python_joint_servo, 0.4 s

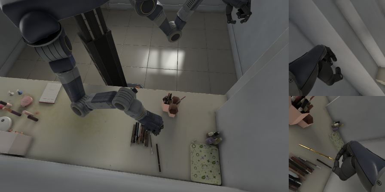R joints 22 28 -48 106 14 -82 -25, 505 -79 160, 30 -28 -91, 63 78 -4, 0, tips 18 38 106, 19 53 108, 7 45 64, -10 43 57, -22 42 52. L joints 76 41 -7 106 66 -91 -30, 407 506 368, 57 0 -82, -82 0 -57, 10, tips 17 -29 107, 18 -65 108, 7 -44 74, -10 -40 66, -22 -39 59. Torso joints 594. Camera 631 -180 841, -39 24 -89, 61 79 -5
right.servo_j([0.377, 0.482, -0.844, 1.850, 0.243, -1.438, -0.433])
right.gripper.move(0.000)
right.move_thumb(0.018, 0.038, 0.106)
right.move_index(0.019, 0.053, 0.108)
right.move_middle(0.007, 0.045, 0.064)
right.move_ring(-0.010, 0.043, 0.057)
right.move_little(-0.022, 0.042, 0.052)
left.servo_j([1.319, 0.713, -0.128, 1.844, 1.159, -1.588, -0.522])
left.gripper.move(0.010)
left.move_thumb(0.017, -0.029, 0.107)
left.move_index(0.018, -0.065, 0.108)
left.move_middle(0.007, -0.044, 0.074)
left.move_ring(-0.010, -0.040, 0.066)
left.move_little(-0.022, -0.039, 0.059)
torso.move(0.594)

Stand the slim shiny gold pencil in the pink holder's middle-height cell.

right.servo_j([0.057, 0.726, -0.952, 1.760, -0.025, -1.571, -0.222])
right.move_thumb(0.018, 0.042, 0.104)
right.move_index(0.020, 0.048, 0.105)
right.move_middle(0.007, 0.045, 0.065)
right.move_ring(-0.010, 0.043, 0.058)
right.move_little(-0.022, 0.041, 0.052)
left.servo_j([1.320, 0.715, -0.127, 1.844, 1.160, -1.589, -0.521])
left.move_thumb(0.017, -0.029, 0.108)
left.move_little(-0.021, -0.039, 0.059)
